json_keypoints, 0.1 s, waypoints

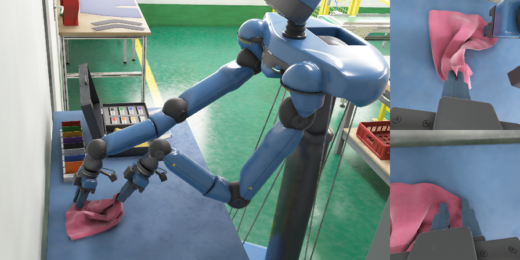R 756 16 17, 33 5 -94, 17 -99 0, 23. L 610 104 95, 56 0 -83, 0 -100 0, 2. Base. Camera 727 1365 1102, -24 -83 -50, -97 23 8
{"right": {"points": [716.6, 9.6, 130.3, 752.0, 37.0, 17.0, 759.4, -5.1, 17.1]}, "left": {"points": [542.8, 104.6, 194.1, 609.9, 93.4, 94.7, 609.9, 115.2, 94.6]}, "base": [0.0, 0.0, 0.000]}

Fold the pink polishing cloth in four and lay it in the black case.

{"right": {"points": [716.9, 8.6, 129.2, 752.2, 35.9, 16.0, 759.3, -4.5, 15.9]}, "left": {"points": [543.4, 104.2, 193.8, 610.5, 92.4, 94.4, 610.5, 115.3, 94.3]}, "base": [0.1, 0.3, 0.000]}
